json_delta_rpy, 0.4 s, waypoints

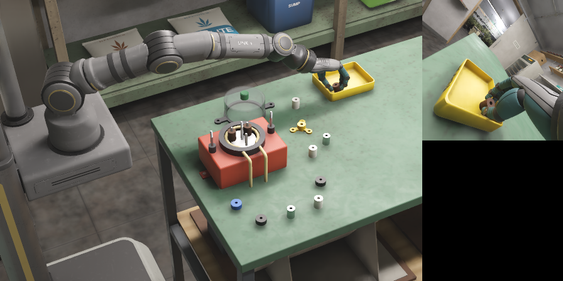R 753 -155 28, 30 -13 -95, 87 -37 32, 14, tips 13 25 105, 20 51 106, 5 51 106. Base. Camera -146 -1448 1173, 28 70 -65, 91 -41 -5

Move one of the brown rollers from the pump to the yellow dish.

{"arm": {"position": {"x": 0.0, "y": 0.1, "z": -0.6}, "thumb": {"thumb_x": 0.0, "thumb_y": -1.0, "thumb_z": 0.0}, "index": {"index_x": 0.1, "index_y": 0.1, "index_z": 0.0}, "middle": {"middle_x": 0.0, "middle_y": 0.1, "middle_z": 0.0}}}
